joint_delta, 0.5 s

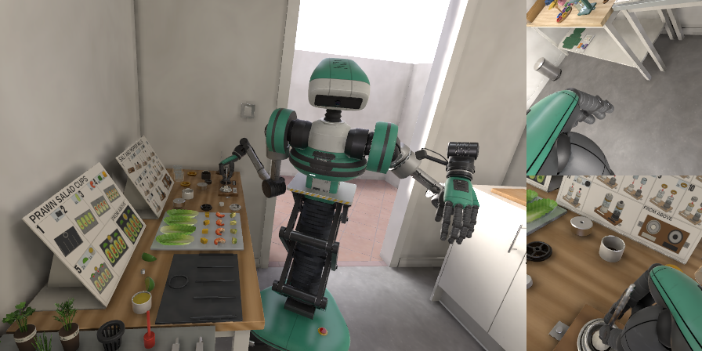R joints -3 -3 128 118 59 -115 -40, -53 -512 870, 31 20 -93, 61 -79 4, 0, tips 16 37 124, 16 53 126, 7 44 66, -10 42 58, -21 41 53. L joints -6 56 43 134 67 -98 18, 371 386 1064, 0 0 -100, -100 0 0, 96, tips 15 12 123, 21 -106 124, 4 -106 125, -13 -107 122, -28 -104 102. Torso joints 270. Base. Camera 1182 157 1397, -88 -33 -33, -38 92 10

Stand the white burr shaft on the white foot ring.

R475499493514531499535505t500493500i499508500m500500501r500500501l500500501 L500499501500500500499500 B500500500
